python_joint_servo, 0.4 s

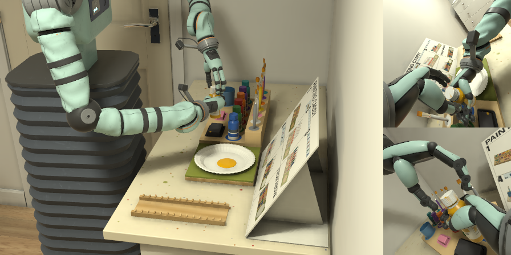R joints 10 13 -33 81 115 -34 -1, 396 43 157, -17 97 -16, 98 17 1, 0, tips 11 45 99, 18 40 102, 4 30 99. L joints 63 41 -81 109 58 -52 51, 405 1 205, 4 -2 -100, -54 84 -4, 51, tips 13 -8 105, 20 -72 105, 6 -71 106. Torso joints 388. Base. Camera 544 -1446 780, -13 89 -44, 99 13 -3
right.servo_j([0.179, 0.232, -0.581, 1.420, 2.010, -0.596, -0.023])
right.gripper.move(0.000)
right.move_thumb(0.011, 0.045, 0.099)
right.move_index(0.018, 0.040, 0.102)
right.move_middle(0.004, 0.030, 0.099)
left.servo_j([1.105, 0.713, -1.409, 1.904, 1.009, -0.915, 0.881])
left.gripper.move(0.051)
left.move_thumb(0.013, -0.008, 0.105)
left.move_index(0.020, -0.072, 0.105)
left.move_middle(0.006, -0.071, 0.106)
torso.move(0.388)
base.move(0.000, 0.000, 0.000)

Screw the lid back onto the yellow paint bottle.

right.servo_j([0.179, 0.232, -0.581, 1.421, 2.009, -0.594, -0.024])
right.move_thumb(0.017, 0.067, 0.083)
right.move_index(0.016, 0.021, 0.090)
right.move_middle(0.004, 0.027, 0.097)
left.servo_j([1.152, 0.742, -1.393, 1.952, 1.070, -0.952, 0.902])
left.move_index(0.020, -0.071, 0.106)
